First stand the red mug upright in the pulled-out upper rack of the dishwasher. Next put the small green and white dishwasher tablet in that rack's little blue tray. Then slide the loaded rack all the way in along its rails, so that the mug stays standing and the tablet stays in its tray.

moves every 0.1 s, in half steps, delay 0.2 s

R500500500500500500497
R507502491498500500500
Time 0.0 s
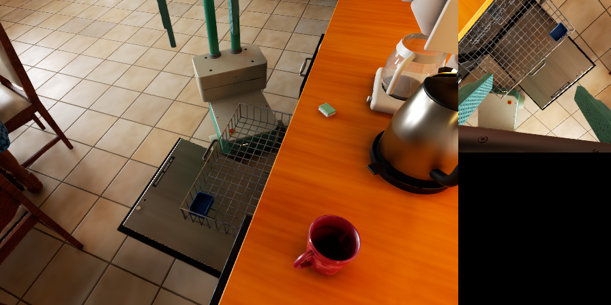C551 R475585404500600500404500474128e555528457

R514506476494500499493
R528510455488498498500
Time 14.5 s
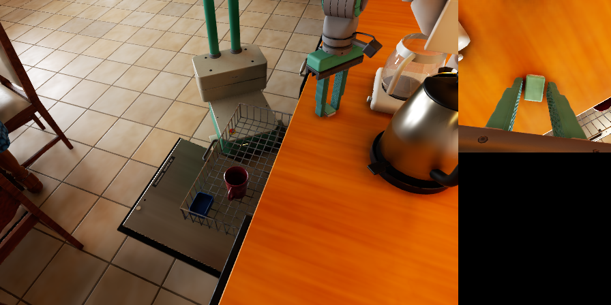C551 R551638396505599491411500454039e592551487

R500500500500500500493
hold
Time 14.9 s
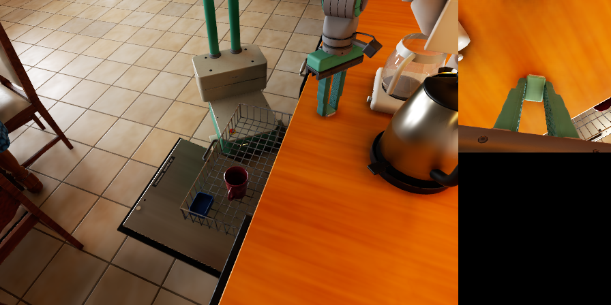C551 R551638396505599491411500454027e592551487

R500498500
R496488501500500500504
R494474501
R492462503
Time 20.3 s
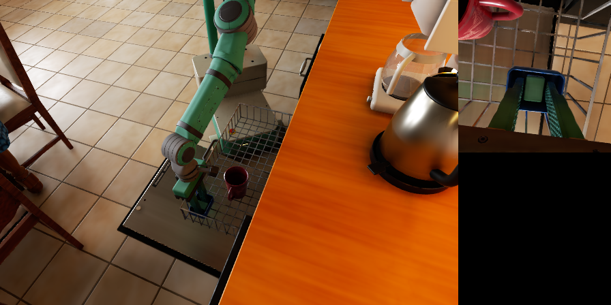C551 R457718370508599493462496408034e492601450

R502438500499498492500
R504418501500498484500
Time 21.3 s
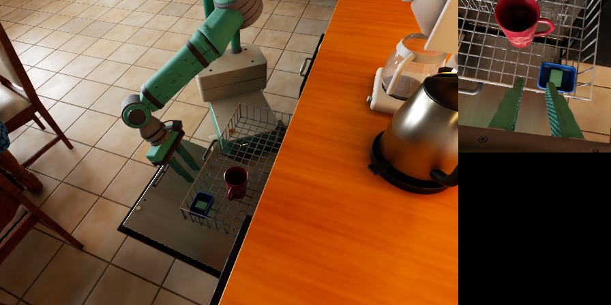C551 R452692387544589487466503406034e493584444

R494524596497496466500
R510532592497496466500
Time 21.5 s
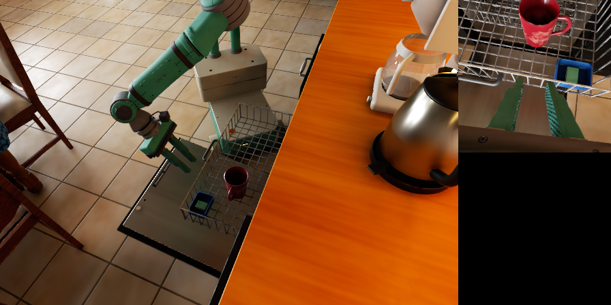C551 R449693398556582486469505405034e484586445

R522536582495496468500
R528532567496496472500
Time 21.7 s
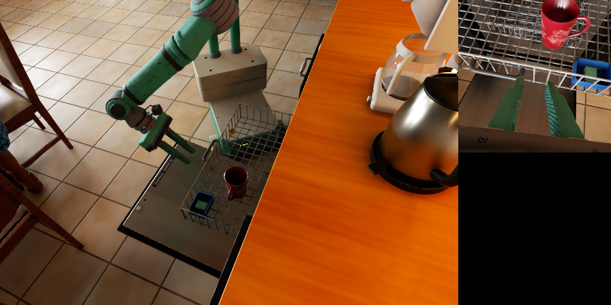C551 R448696409566574486471507405034e477590448

R523526547497496480500
R517518530498498488500
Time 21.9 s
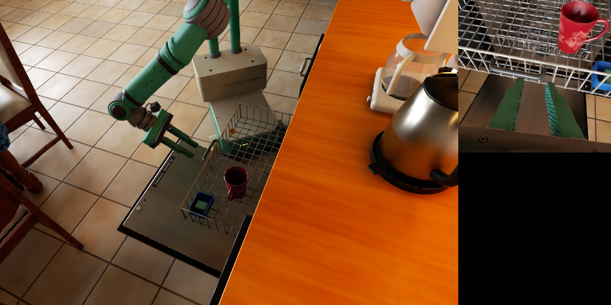C551 R451700418574565485473509404034e472595452

R510508515
hold
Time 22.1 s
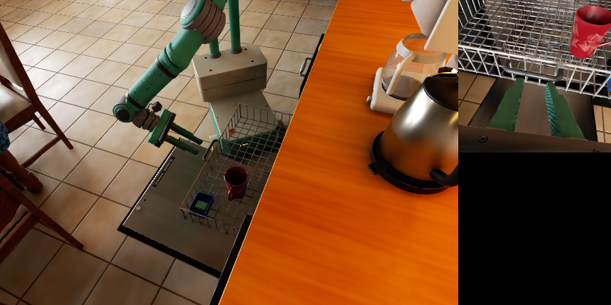C551 R454703424580559485475510404034e469599455

hold
hold
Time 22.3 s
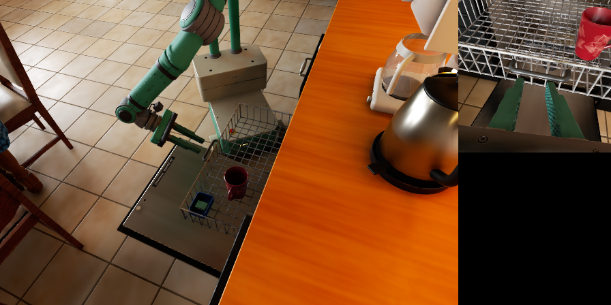C551 R455704425581557485476510403034e468601456

R510500497
R523500490
R528500488
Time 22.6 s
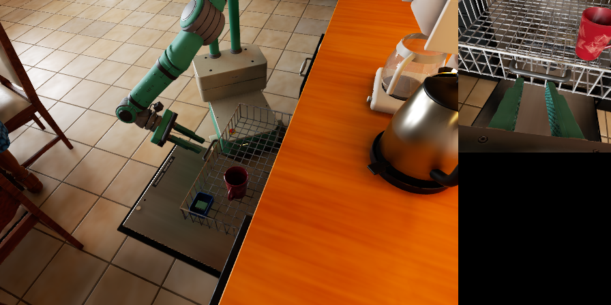C551 R455704425581557486476510403034e468601456

R530500487
R536500486502498498500
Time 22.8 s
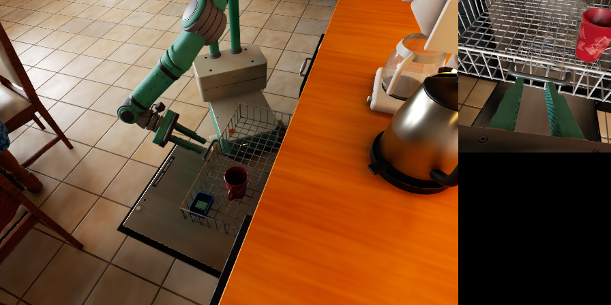C551 R457704424581557486476510403034e470600455

R550500480e535504493
R563500474501496496500
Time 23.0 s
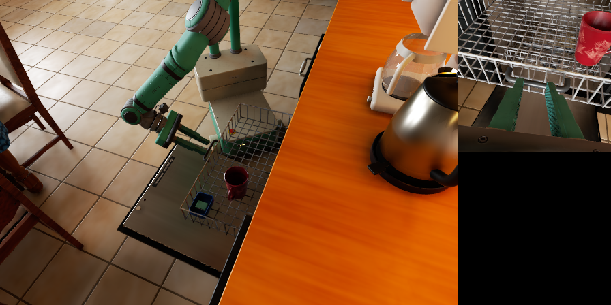C551 R460704423581557485476510403034e473600453

R574500471501494496500
R580500468
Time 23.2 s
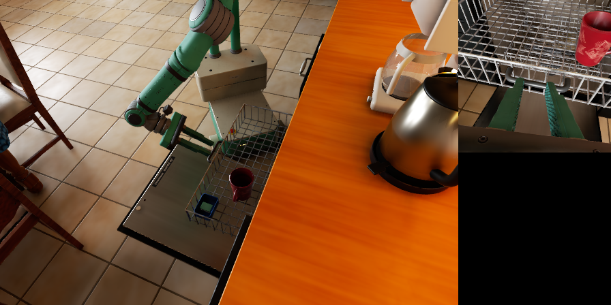C551 R465704421581556486477511403034e477600453

R584500467502496498500
R584500467501494496500
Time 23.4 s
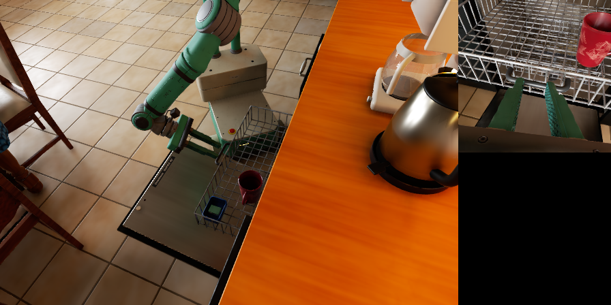C551 R473704418583555489479512403034e481599451

R586500467501494496500
R584500467503494495500
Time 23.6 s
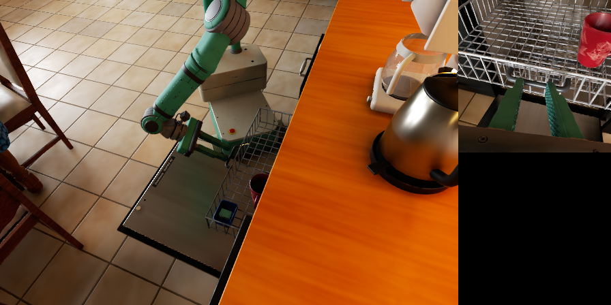C551 R482704414583555490480512403034e487598450

R584500467503494495500
R582500467501496496500
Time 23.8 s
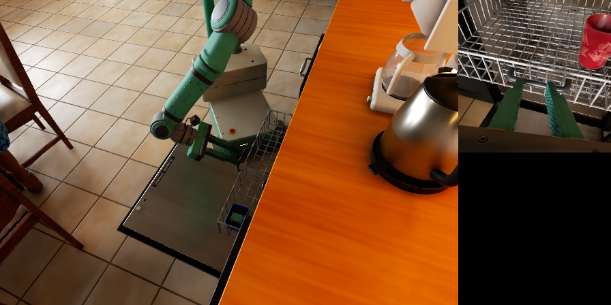C551 R491704410584553492482513402034e492598449

R584500467501496496500
R584500467502494498500
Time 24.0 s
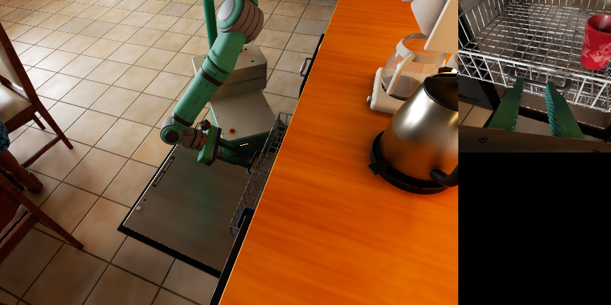C551 R500704407585552495485515402034e496598449

R582500467502494498500e542516508
R582500467501496496500e540524512
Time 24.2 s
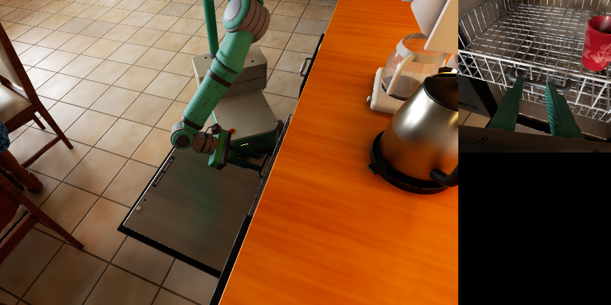C551 R510704403586551496487515402034e500598448

R582500467501496496500e530520512
R582500467501496496500e524524513
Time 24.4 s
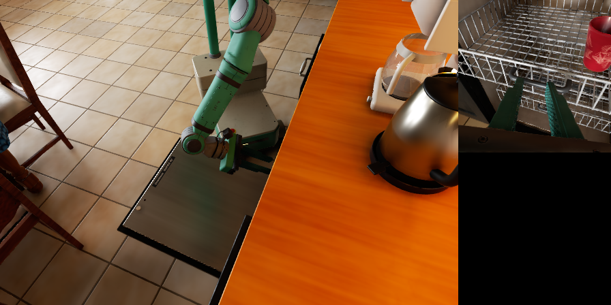C551 R519703399586550499489516402034e505599449

R578500470501496496500e518524513
R567500476502496498500
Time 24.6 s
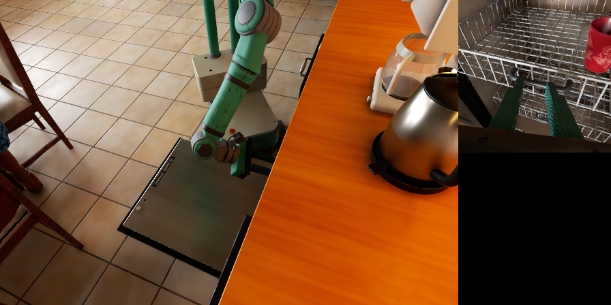C551 R528703395587549500491517402034e508601450

R554500480502496498500
R538500484
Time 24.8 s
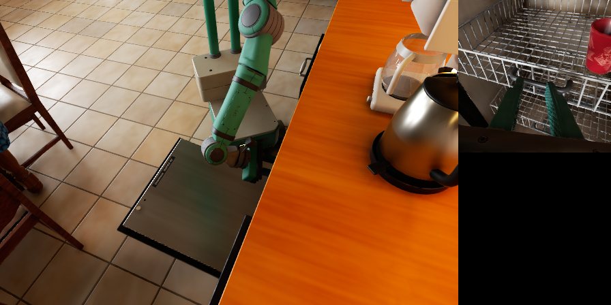C551 R537703392588548502493518402034e510604452

R525500490
R513500494
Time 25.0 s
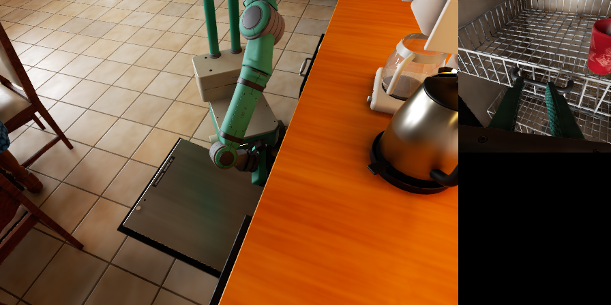C551 R543703389588547504494518402034e510605452

hold
hold
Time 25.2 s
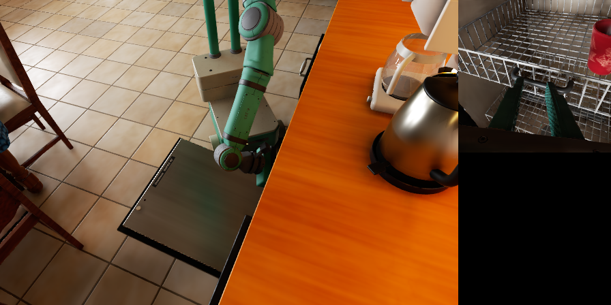C551 R546703388588547504495519402034e510606453

hold
R500500500
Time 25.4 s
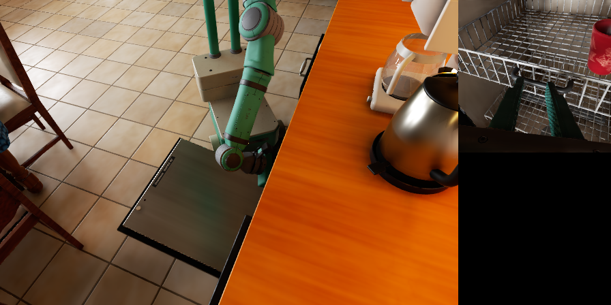C551 R546703388588547504495518402034e510606453

R502502500
R506502497
R508502497
R506502497
R506502497
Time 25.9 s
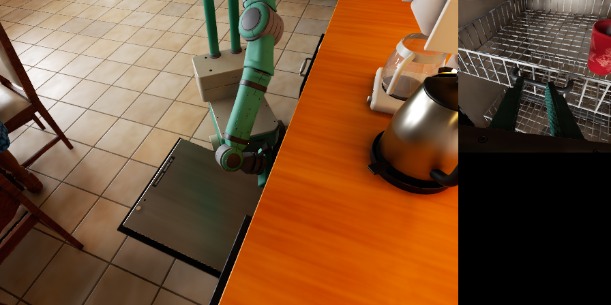C551 R547703388588547504495518402034e510606453

R508502497
R500500500
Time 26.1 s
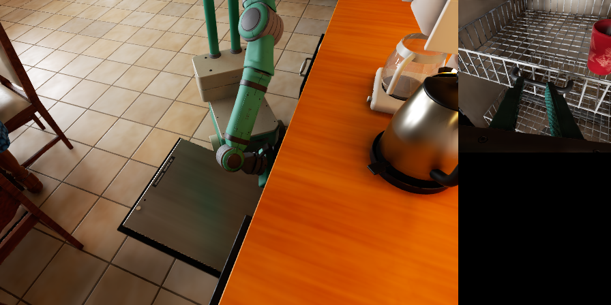C551 R547703388588547504495518402033e510606453

hold
hold
hold
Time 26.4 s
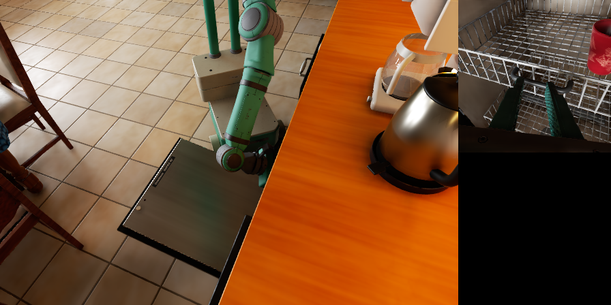C551 R547703388588547504495518402034e510606453

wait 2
R487502506
R470502513500500500527e499508504
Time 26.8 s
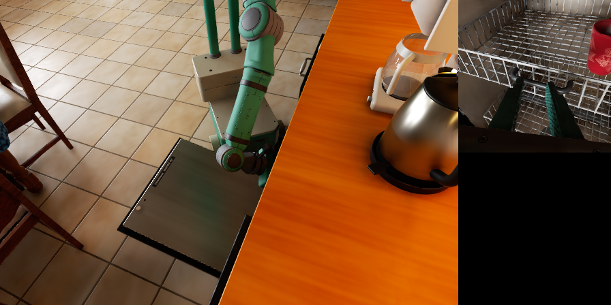C551 R547703388588547504495518402034e510606453

R452496519e500504502
R439490525500498500540
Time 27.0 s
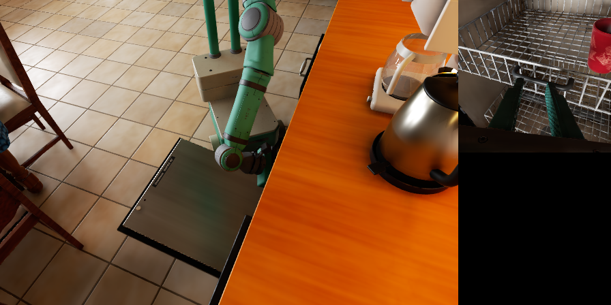C551 R545703388588547504494518402036e510606453

R426486529500500500533
R420488532502500500528
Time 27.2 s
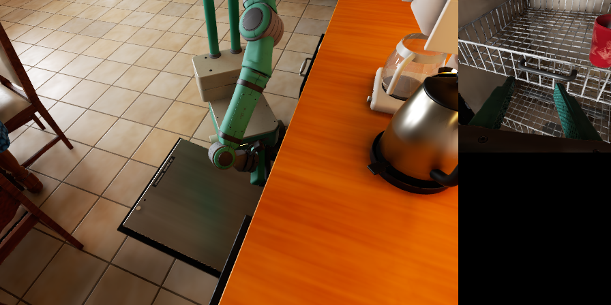C551 R539703391588547504495518402075e510607453

R428490529
R439492525500498500510
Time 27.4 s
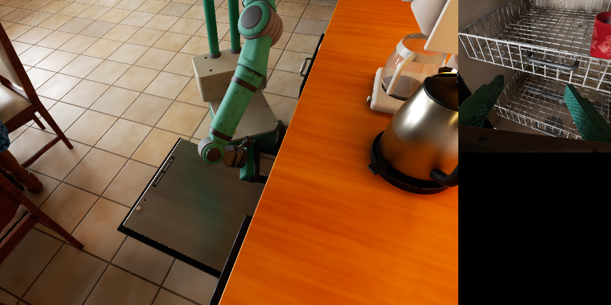C551 R530701395588547504494518402108e510605452

R454494519
R472496512
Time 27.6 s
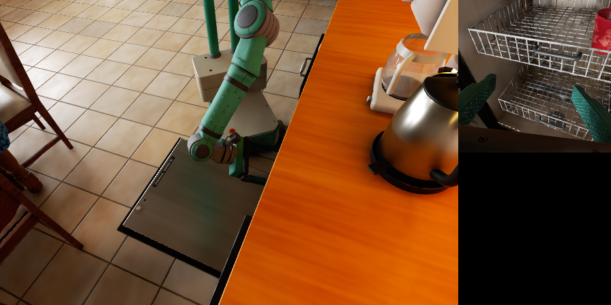C551 R523700398588547504495519402128e507604452

R487498506
R496498501
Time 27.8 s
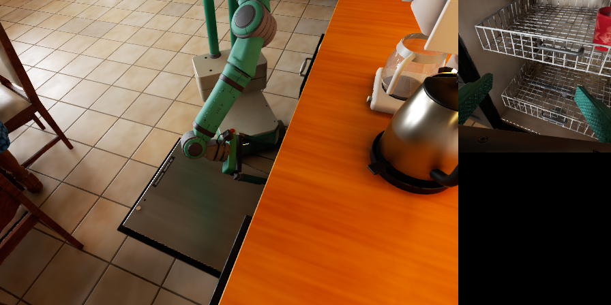C551 R518700400588547504495519402128e505604451

hold
hold
